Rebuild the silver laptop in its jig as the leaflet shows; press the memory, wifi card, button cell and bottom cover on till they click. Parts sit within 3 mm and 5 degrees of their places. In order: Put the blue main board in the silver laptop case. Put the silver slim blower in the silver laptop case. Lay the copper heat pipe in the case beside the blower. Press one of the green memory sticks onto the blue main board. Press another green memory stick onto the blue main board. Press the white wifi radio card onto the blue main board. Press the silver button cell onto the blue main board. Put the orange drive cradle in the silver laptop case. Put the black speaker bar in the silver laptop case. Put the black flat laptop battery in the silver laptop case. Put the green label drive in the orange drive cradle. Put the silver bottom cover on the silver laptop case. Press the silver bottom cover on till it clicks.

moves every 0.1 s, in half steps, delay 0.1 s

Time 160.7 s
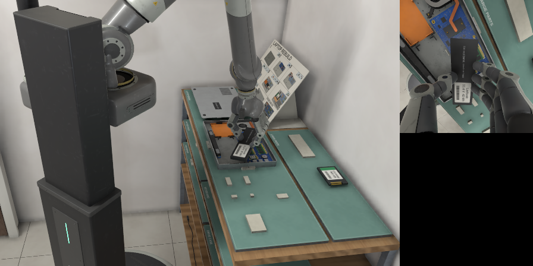C531 R554680557515599509592490462032t500467677i530522679m500523679r470523679e513519534

R476506522491466508500e505508506
R476506522492468506500
R475506520493468508500
R475508520492466509500
R475512520491468508500
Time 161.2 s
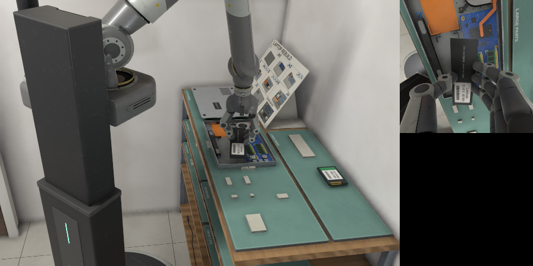C531 R547682563505600504600495494032t500467677i530522679m500523679r470523679e514521536

R478518520492470506500
R484530513495480504500
R494536505498492501500
R498524501
hold
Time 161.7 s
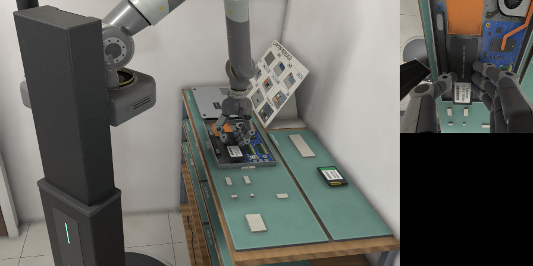C531 R542689566500600499599500516032t500467677i530522679m500523679r470523679e517527542

R499498498
hold
hold
R500506497
R500512497
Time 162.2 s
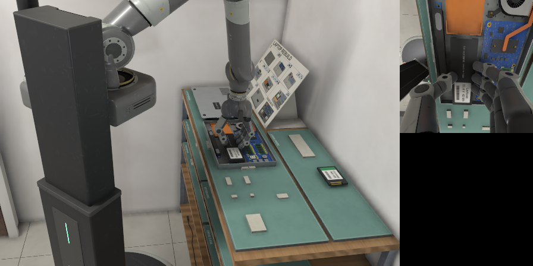C531 R542690566500600499599500516032t500467677i530522679m500523679r470523679e517528542

R499514498
R500510500
R500506500
R500504500503500500500
hold
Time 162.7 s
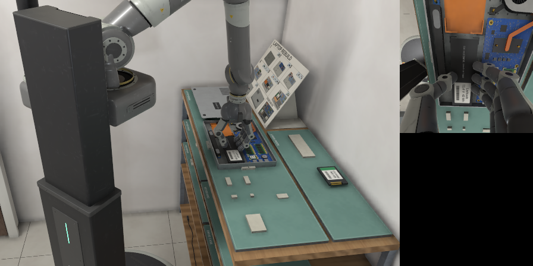C531 R542692566500600499599500516032t500467677i530522679m500523679r470523679e518530544

hold
R498502501
R500500503
R500502503
R500504503
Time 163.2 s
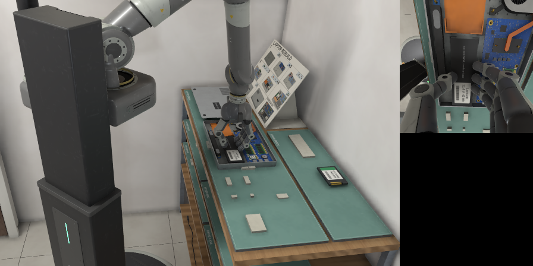C531 R542692566500600500599500516032t500467677i530522679m500523679r470523679e519530543

R498502501500500500500
hold
hold
R500502500t500516495i500492496m500492497r500493497
Rt500510497i500499498m500499498r500499498
Rt500502499i500506499m500506499r500506499
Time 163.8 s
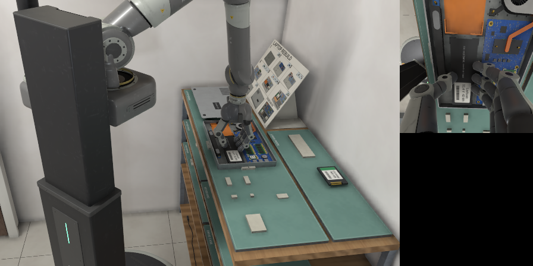C531 R542693566500600500599500516032t500467677i530522679m500523679r470523679e519530543

Rt500499499i500509499m500508499r500508499
Ri500509500m500509500r500509500
Rt500498500i500505500m500505501r500505501
Rt500498500r500502500
hold
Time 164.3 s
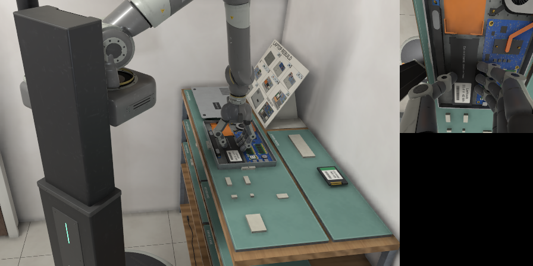C531 R542693566500600500599500516043t500466676i530532678m500532678r470532678e519531543

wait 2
R500490500
R500470500
R500468500t500501500
R499484498
hold
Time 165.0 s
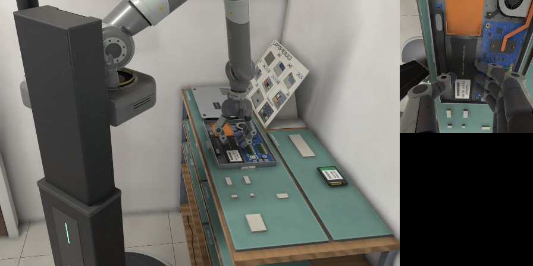C531 R542688566501600500599499516043t500466676i530532678m500532678r470532678e517527541

R501500502
hold
Rt500518500i500517501m500516501r500518501
Rt500529491i500520502m500520502r500520502
Rt500532487i500520502m500520502r500520502
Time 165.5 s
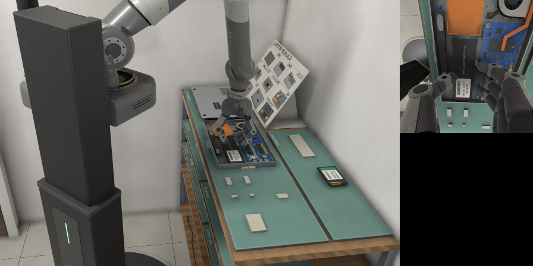C531 R542688566500600500599500516042t500469676i530534678m500534679r470534678e517527541

Rt500531484i500520500m500520500r500520500
Rt500525486i500520499m500520499r500520499
Rt500521488i500519498m500520498r500518498
Ri500514499m500515498r500513499
Ri500510499m500511499r500509500
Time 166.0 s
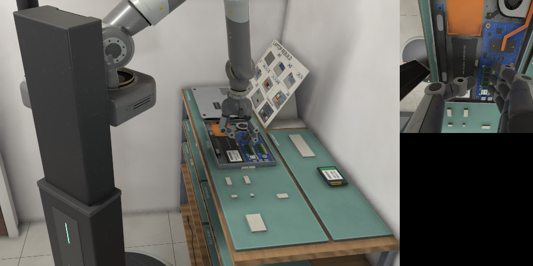C531 R542688566500600500599500516033t500511659i530567679m500567680r470567679e517527541

Ri500508499m500508499r500507500
Ri500507500m500507500r500507500
Ri500506499m500507499r500507499
Ri500506500r500507500
hold
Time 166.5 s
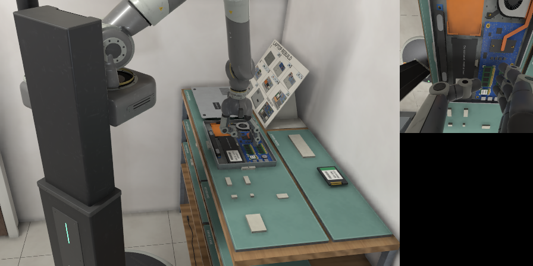C531 R542688566500600500599500516040t500518654i530580678m500582678r470580679e517527541

R514496492502500496500r500502500
R538488477504500486500m500501500
R561480464508500475500
R576476457510500471500
R585478452510500471500
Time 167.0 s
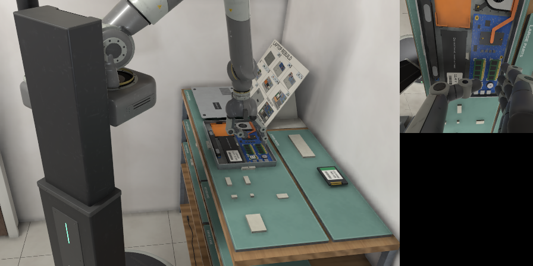C531 R550686562510599503598489516043t500518654i530584678m500584678r470584678e515524541

R591480450507500474500
R591484450504500479500
R591490450502500486500
R591496450498500494500
R594500450497502500500
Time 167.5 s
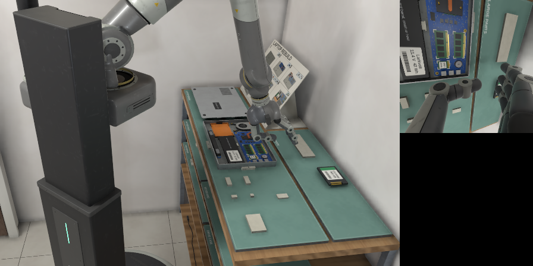C531 R575681549530595509594469515043t500518654i530584678m500585678r470584678e517524534

R595504452495502507500
R592508452494500512500
R590510453495500517500
R584512458495500522500
R578512463495500522500
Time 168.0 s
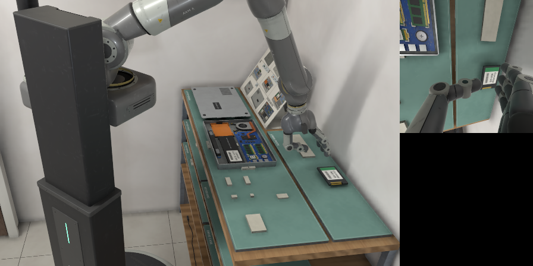C531 R600683535522597504596478516043t500518654i530584678m500585678r470584678e529537509

R566512467496500521500
R550510473497500515500
R529506485498500507500
hold
hold
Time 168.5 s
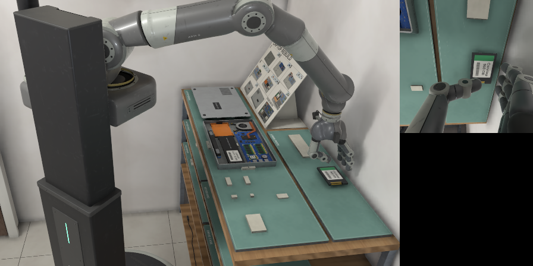C531 R615686527505600501598495517043t500518654i530584678m500585678r470584678e537556504

hold
R507518502
R514538504
R517548505
R515546503
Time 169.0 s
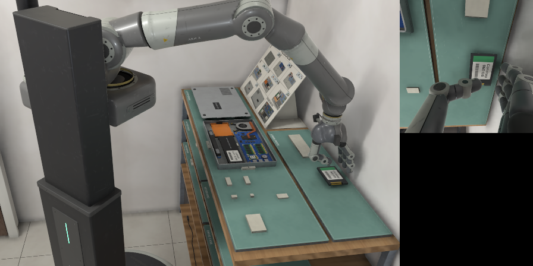C531 R617690528505600501598495517043t500518654i530584678m500585678r470584678e538560505

R507538502
R500526500
R499514498
R499504498
R487498497
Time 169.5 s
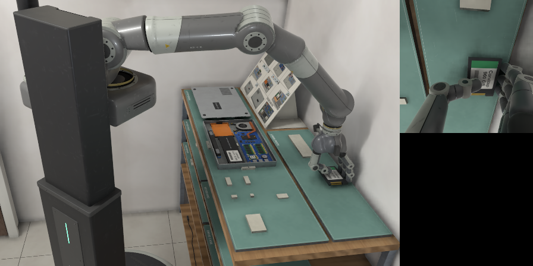C531 R619699528505600501598495517043t500518654i530584678m500585678r470584678e540569507

R476492496
R485474497
R497456500
R504452502
R504462502
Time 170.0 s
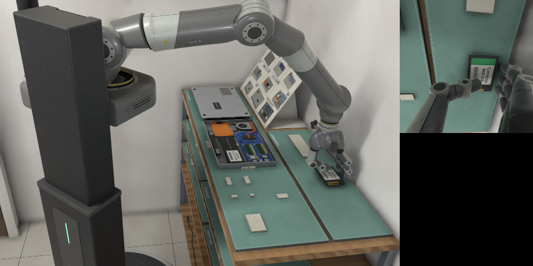C531 R616693528506600501598494517043t500518654i530584678m500585678r470584678e538562505

R501478502
hold
hold
hold
Rt500491509i500495500m500494501r500495500
Rt500470520i500489502m500487503r500489502
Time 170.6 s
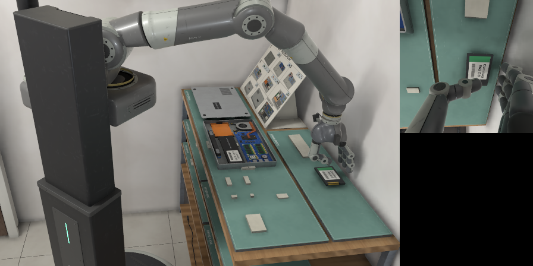C531 R616688528506600501598494517043t500518654i530584678m500585678r470584678e538558505

Rt500470519i500488502m500487502r500488502
Rt500471514i500489501m500489501r500489501
Rt500483507i500491500m500492500r500491500
Ri500492500m500492500r500492500
Ri500492499m500492499r500492499
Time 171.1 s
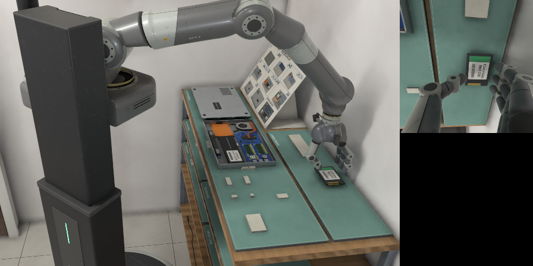C531 R616688528506600501598494517060t500486674i530569680m500569680r470569680e538558505

Rt500498501i500493499m500493499r500493499
Ri500493499m500494499r500493499
Ri500495499m500495499r500495499
Ri500496499
hold
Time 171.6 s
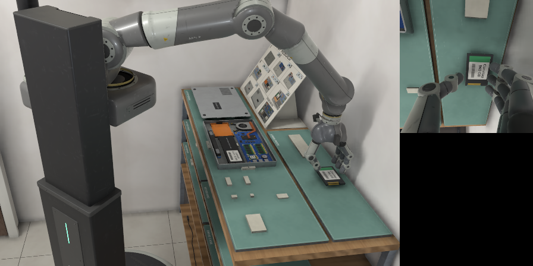C531 R616688528506600501598494517053t500482676i530558678m500558679r470558679e538558505

R500498500
R503490500501500492500
R506482501502500480500
R504480499503500472500
R503480500503500469500
R503484503503500475500
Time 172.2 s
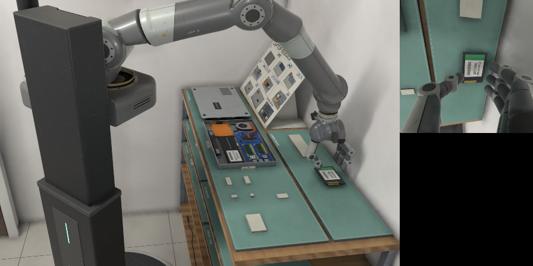C531 R617685528518598502597482516052t500482676i530556678m500557678r470557678e535551505

R503488503502500480500
R501494502
hold
hold
R503508500499500508500
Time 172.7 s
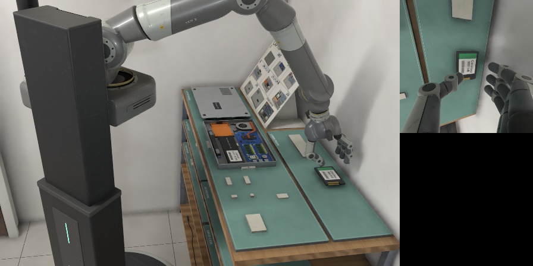C531 R618682528533594503593467516052t500482676i530556678m500557678r470557678e532543507

R506516501498500517500
R507520499498500520500
R507520499498500520500
R507520502498500522500
R508520501498500522500
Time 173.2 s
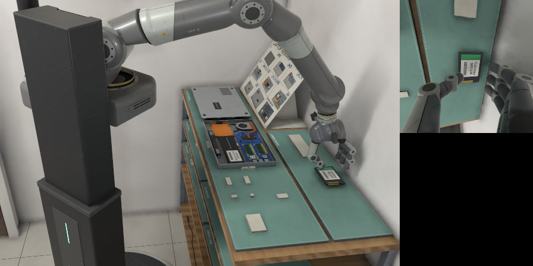C531 R619687528519598502597481516052t500482676i530556678m500557678r470557678e536553505

R508524501499500521500
R506526501498502520500
R503526500497502513500
R501524502498500504500
R500514500
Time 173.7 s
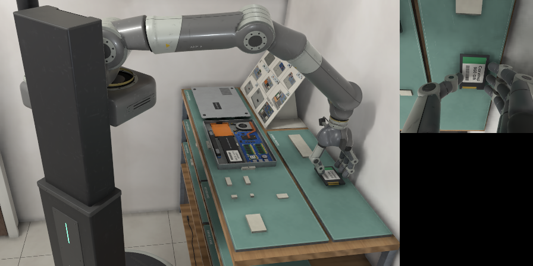C531 R621693529501600500599499516052t500482676i530556678m500557678r470557678e540570509

hold
R500504500t500499500
Rr500499500
Rt500511497i500491500m500491500r500491500
Rt500512496
Rr500491500
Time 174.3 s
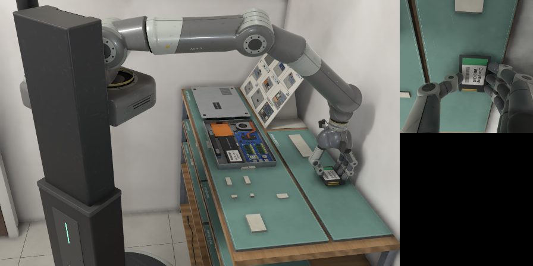C531 R621695529501600500599499516050t500482676i530555678m500556678r470556678e540571509

Rt500507497i500497500m500498500r500491499
Rm500499500
Rm500501500
hold
Rm500502500r500490499
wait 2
R500490500e499496493
R497474503
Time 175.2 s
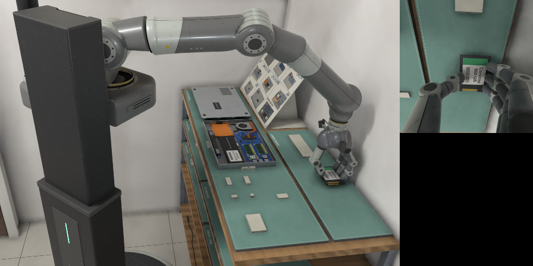C531 R621695529501600500599499516044t500485675i530552678m500553678r470552678e540571509

R483456511502500496500
R463448527504500489500
R447456540505500483500
R437474546506500482500
R430482551506500482500m500498500
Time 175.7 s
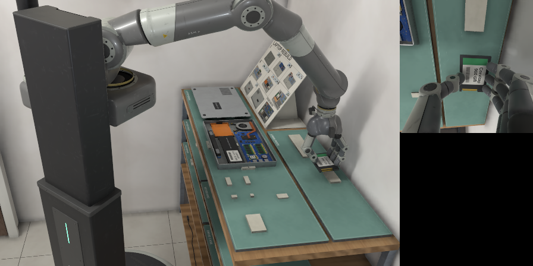C531 R612684535510599503598489516045t500485675i530552678m500553678r470552678e536553507

R424480556506500479500
R418480561506500479500
R416482562507500484500
R419486562506498488500
R419490562505498493500
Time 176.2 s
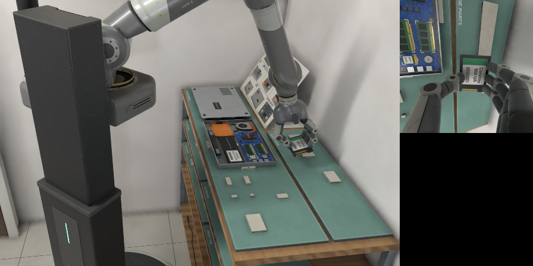C531 R591679551528595509594471515044t500485675i530552678m500552678r470552678e525531520

R418492564505500496500
R419494562504500499500
R421498561504498505500
R421500561501498507500
R422502563499500508500
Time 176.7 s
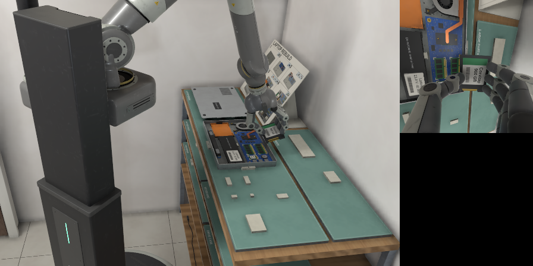C531 R569677569529595513594469514044t500485675i530552678m500552678r470552678e513522541

R420506567497500513500
R421510564494500515500
R424510561493500516500
R423512564492500519500e492510525
R422514566489500522500e500516523
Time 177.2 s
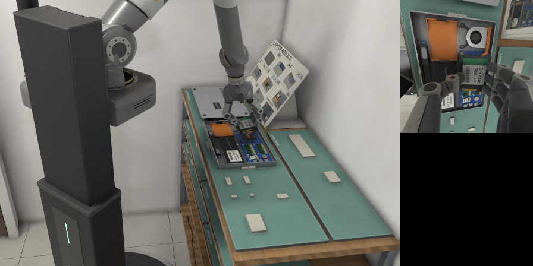C531 R547679586517598509597481515044t500485675i530552678m500552678r470552678e505521554

R426518562488498520500e503524529
R431524558489498519500e504530530
R447532543493500516500e510536528
R475538520e513534523
R495532504e511526514
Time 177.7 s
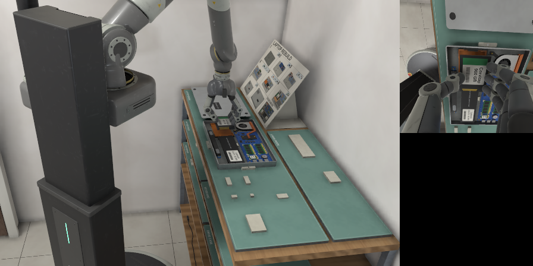C531 R529686600501600500599499516044t500485675i530552678m500552678r470552678e505528562

R502516499500500500500e507512505
R500502500e502502499
Re500498497
hold
hold
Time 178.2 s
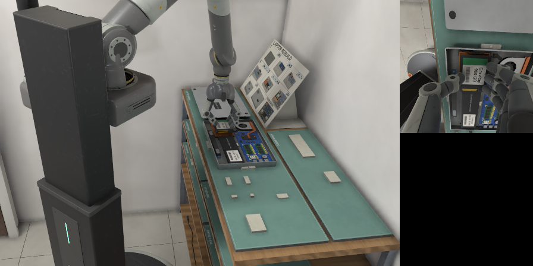C531 R529690601501600500599499516044t500485675i530552678m500552678r470552678e506531564

R498508501502500499500
R498516504
R500520503
R501516502
R500510500
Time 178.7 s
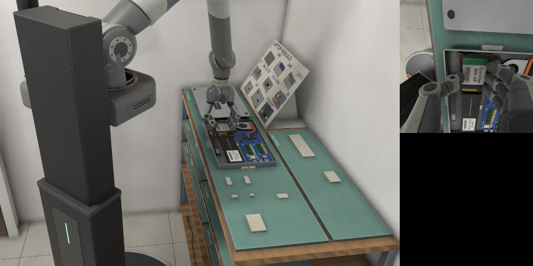C531 R529693601501600500599499516044t500485675i530552678m500552678r470552678e507533566

hold
hold
Rt500497500i500505500m500505500r500505500
Rt500495500i500509500m500509500r500509500
Rt500494500i500509500
Rt500497500i500503500m500502500r500504500
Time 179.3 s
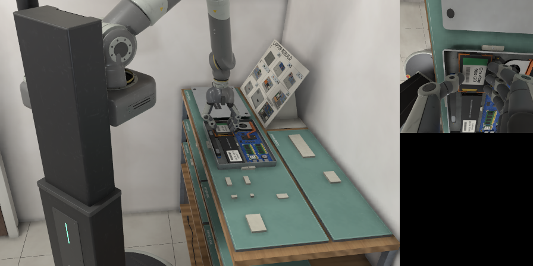C531 R529694601501600500599499516052t500483675i530557678m500558678r470557678e507534566

Rt500501500i500498500m500498500r500499500
Rt500501501m500497500r500497500
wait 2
Ri500499500
hold
Rt500499500
hold
R500498500
R500488500
R500478500
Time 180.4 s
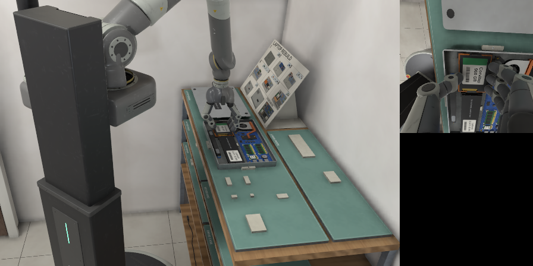C531 R529693601501600500599499516053t500481676i530557678m500557678r470557678e507534566

R499476498
R499480498
R500488500
R500496500
hold
